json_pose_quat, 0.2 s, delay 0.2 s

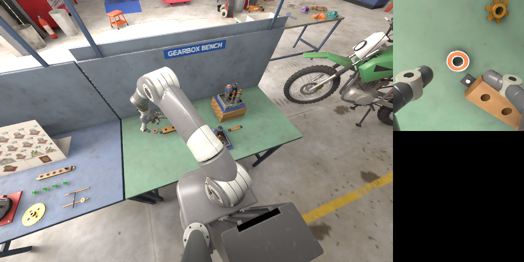R 645 263 67, 0 0 -100, 57 -82 0, 66, tips 0 -45 172, 30 125 157, 0 44 174, -30 125 157. Base. Head -19 58. Camera 6 134 892, 51 -17 -84, -33 -95 0
{"arm": {"position": [0.645, 0.263, 0.067], "rotation": [0.000, -0.954, -0.300, 0.001], "gripper": 0.066, "thumb": [0.000, -0.045, 0.172], "index": [0.030, 0.125, 0.157], "middle": [0.000, 0.044, 0.174], "ring": [-0.030, 0.125, 0.157]}, "base": [0.000, 0.000, 0.000], "head": [-0.332, 1.005]}

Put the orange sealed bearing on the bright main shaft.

{"arm": {"position": [0.645, 0.262, 0.049], "rotation": [0.000, -0.954, -0.299, 0.000], "gripper": 0.055, "thumb": [0.000, -0.040, 0.164], "index": [0.030, 0.124, 0.158], "middle": [0.000, 0.038, 0.165], "ring": [-0.030, 0.124, 0.157]}, "head": [-0.330, 1.005]}
